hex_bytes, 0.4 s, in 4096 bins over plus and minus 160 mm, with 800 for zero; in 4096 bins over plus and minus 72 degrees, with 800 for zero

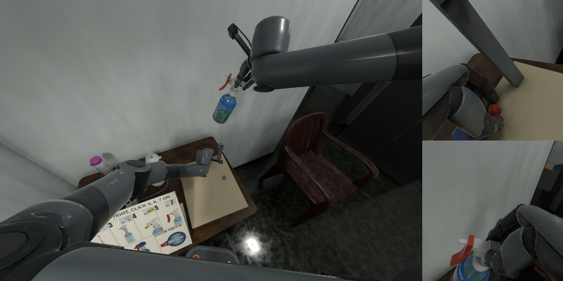R 101 246 503, -40 86 31, 62 1 79, 11, tips 14 34 122, 25 60 125, 6 64 125, -13 53 121. L -8 779 510, 0 100 0, -10 0 -99, 21, tips 17 -29 123, 25 -67 124, 6 -67 123, -13 -40 64. Base. Head 6 49. Camera 804, 0 75 66, 100 0 0

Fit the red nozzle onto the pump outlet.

800800800800800800FF7800800800800800800800800800800800800800800800800800800FFF8057887D37F886F7DC8008597DC7FF7FF7CF800800800800800
